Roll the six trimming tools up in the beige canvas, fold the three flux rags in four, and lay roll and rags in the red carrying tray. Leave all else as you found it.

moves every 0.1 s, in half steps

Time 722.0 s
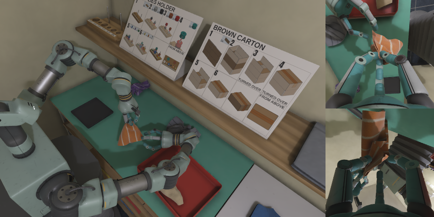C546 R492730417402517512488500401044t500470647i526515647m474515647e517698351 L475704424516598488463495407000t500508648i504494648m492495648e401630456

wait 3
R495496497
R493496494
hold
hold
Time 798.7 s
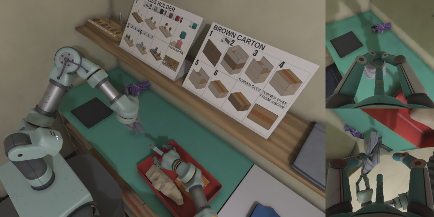C546 R508724396445541573421500439069t500458646i537521647m463521647e551694283 L472685443494553585578449537000t500506647i505497648m492493648e422614417

L490500516522516511500
L490500516522518511500
L490500518522516511500
L490502518522516511500
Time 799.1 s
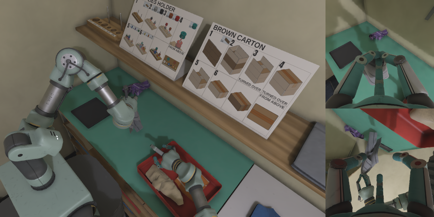C546 R508724396445541573421500439069t500458646i537521647m463521647e551694283 L471685446500541591584450523000t500506647i505497648m492493648e424613415

L491500514521514508500
L494500511517512508500
hold
hold
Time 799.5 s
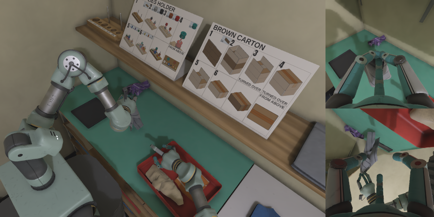C546 R509724396445541573421500439069t500458646i537521647m463521647e551694283 L470685448505532595587452512000t500506647i505497648m492493648e426612413

hold
hold
hold
hold
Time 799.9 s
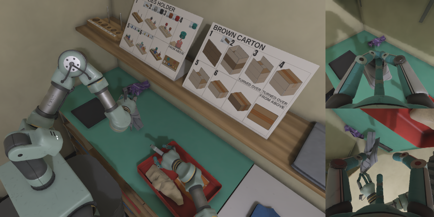C546 R508724396445541573421500439069t500458646i537521647m463521647e551694283 L470685448505532595587453511000t500506647i505497648m492493648e426612413

hold
hold
hold
hold
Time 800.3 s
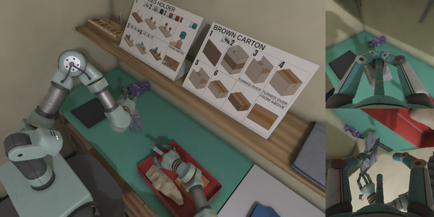C546 R508724396445541573421500439069t500458646i537521647m463521647e551694283 L470685448505532595587453511000t500506647i505497648m492493648e426612413

hold
hold
hold
hold
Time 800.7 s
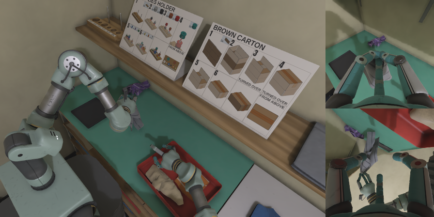C546 R508724396445541573421500439069t500458646i537521647m463521647e551694283 L470685448505532595587453511000t500506647i505497648m492493648e426612413

hold
hold
hold
hold
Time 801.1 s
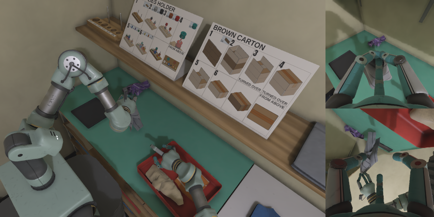C546 R509724396445541573421500439069t500458646i537521647m463521647e551694283 L470685448505532595587453511000t500506647i505497648m492493648e426612413

hold
hold
hold
hold
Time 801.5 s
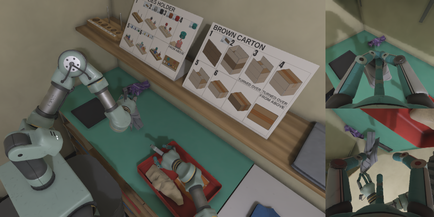C546 R509724396445541573421500439069t500458646i537521647m463521647e551694283 L470685448505532595587453511000t500506647i505497648m492493648e426612413

hold
hold
hold
hold
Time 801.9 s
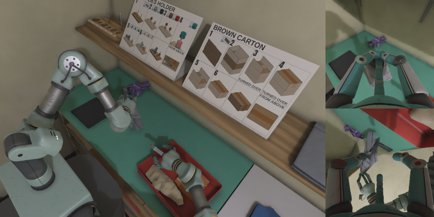C546 R509724396445541573421500439069t500458646i537521647m463521647e551694283 L470685448505532595587453511000t500506647i505497648m492493648e426612413

hold
hold
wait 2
L494496501496504501500
L492492498489510504500
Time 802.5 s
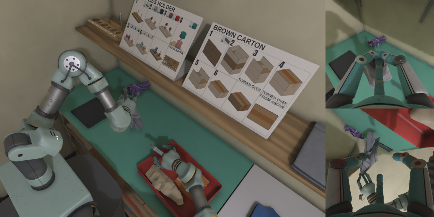C546 R509724396445541573421500439069t500458646i537521647m463521647e551694283 L470685448505532595587453511000t500506647i505497648m492493648e426612413

L488486498480518508500
R496496501t500501500i499499500m501499500 L486482497471524510500
Rm501500500 L484480497469530512500
L486482497467532513500
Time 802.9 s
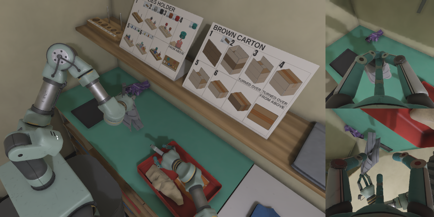C546 R508723396445541573421500439068t500458646i536521647m464521647e551694283 L469683448514545588591459507000t500506647i505497648m492493648e413610419

Rm501500500 L487480495469532514500
Ri499499500 L489482496469532514500
Rt500501500i499500500m501499500 L489480496471534512500e406510540
Ri499499500 L489480496471534512500t500472480
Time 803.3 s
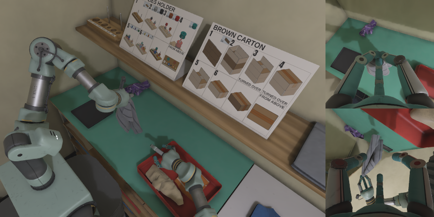C546 R508723396445541573421500439066t500459646i535520647m464521647e551694283 L468681447524561575594467497000t500506647i505497648m492493648e397611426

Rt500504499i494497499m505497499 L489480496473534511500
Rt500501500i499499500m501499500 L489482496474534509500e424534539
L489482496476534509500e431538537
Rm499500500 L491482496478534508500
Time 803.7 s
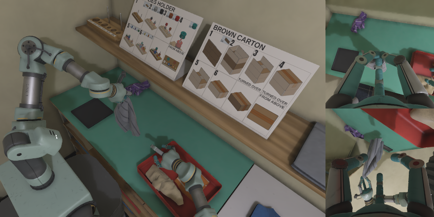C546 R508723396445541573421500439062t500461646i533519647m466519646e551694284 L467679446533573560594471483000t500506647i506497648m492493648e383615432

L491482496480536508500
Ri499500500m501500500 L491482494482536507500
Rt500501500i499500500 L491482496485536505500
Rt500500501m500501500 L491484494487536503500
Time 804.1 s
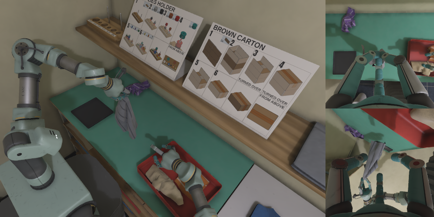C546 R508723396445541573421500439062t500460646i533519647m467519646e551694284 L466677445540580544591473468000t500506647i506497648m492493648e374620436

Rt500504499i495497498m504497499 L493484496491536502500
Rt500502500i499500500m501499500 L493484496494536501500
L493484496494536499500
R498498500i501500500 L493484494496538499500
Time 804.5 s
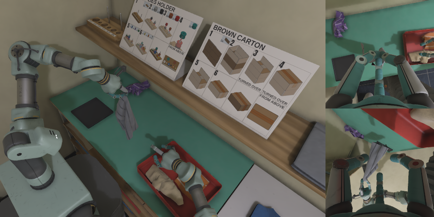C546 R508723396445541573421500439058t500463646i531519646m468518646e551694284 L465675444547582532583472451000t500506647i506497648m493493648e368624438

Ri501500500 L493484494496538497500
R496500501502498500500t500501500i499499500 L493484494497538495500
R496500501502498502500i500500501m501500500 L493484494497538495500
R493502503502496502500i499500500 L495484493499540496500
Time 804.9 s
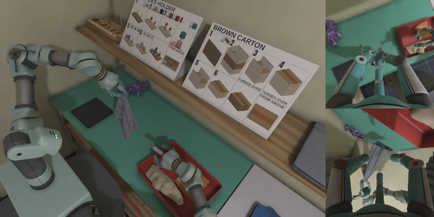C546 R508724396444540572421500439057t500463647i531518647m468518646e551694284 L464672443554582519570469435000t500506647i506497648m493492648e363630440

R495502505504496503500t500504499i495497499m505497499 L497484493499540496500
R493502505504496503500t500501500i499499500m500500501 L497486493499540496500
R493502505504496503500m500500501 L497484493499540496500
R492502507505494503500t500500501i500500501m500500501 L497486493499540494500e496520509
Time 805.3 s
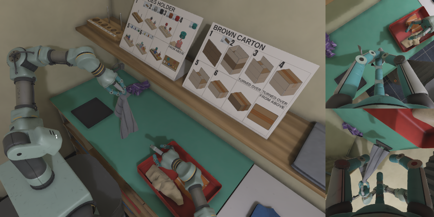C546 R507724397442538572422500437054t500465646i530517647m469518647e550697285 L464670442558581506553467422000t500505647i506497648m493492648e360634442

R492502507505494503500i501501500 L500484492499542494500
R492504507505494505500t500501500i499500500 L500486492499542494500
R490504508505494505500i500500499 L500484492499542494500
R492504509505492505500i499500500 L502484492500542492500
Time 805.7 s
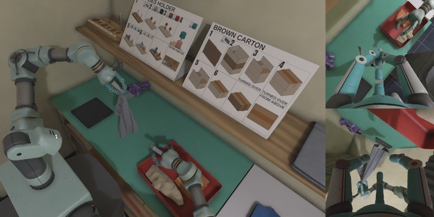C546 R506725399438535571425500434053t500466647i530517647m470517647e549700287 L464668440561579491532465412000t500505647i506497648m493492648e359637444

R490506508505492505500 L502484492500544492500
R490504508507492506500t500501500m502499499 L502486492500544490500
R490506510507492506500i500499500m501499500 L502486492502544490500
R490506510507492506500 L502486490502544488500
